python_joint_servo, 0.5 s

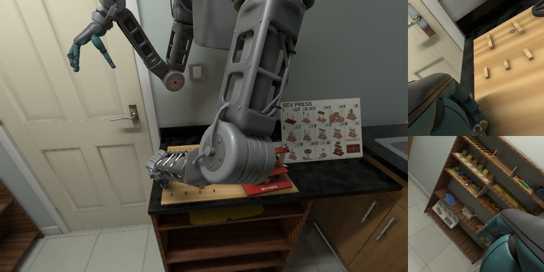R joints 10 11 -9 144 7 -115 16, 412 -206 1342, 0 0 -100, 100 0 0, 96, tips 15 -12 123, 21 106 124, 4 106 125, -13 107 122. L joints 22 25 -86 81 50 -26 -34, 255 -18 884, 0 0 -100, -4 100 0, 8, tips 15 -36 124, 23 -58 125, 6 -60 125, -10 -41 59. Torso joints 685. Base. Camera 294 580 1465, -29 -81 -51, -94 35 -2
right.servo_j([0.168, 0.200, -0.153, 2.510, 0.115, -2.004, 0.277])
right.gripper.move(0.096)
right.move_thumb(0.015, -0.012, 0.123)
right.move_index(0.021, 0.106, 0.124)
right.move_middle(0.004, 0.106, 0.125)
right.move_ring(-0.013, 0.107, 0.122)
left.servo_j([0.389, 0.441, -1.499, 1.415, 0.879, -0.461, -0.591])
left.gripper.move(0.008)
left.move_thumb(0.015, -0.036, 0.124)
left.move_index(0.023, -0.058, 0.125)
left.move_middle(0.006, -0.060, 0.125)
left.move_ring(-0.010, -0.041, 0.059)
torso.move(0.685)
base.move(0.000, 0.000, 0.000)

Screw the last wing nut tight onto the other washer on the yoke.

left.servo_j([0.387, 0.489, -1.467, 1.533, 0.818, -0.530, -0.524])
left.gripper.move(0.000)
left.move_thumb(0.015, -0.050, 0.119)
left.move_index(0.023, -0.054, 0.123)
left.move_middle(0.005, -0.051, 0.121)
left.move_ring(-0.010, -0.042, 0.056)
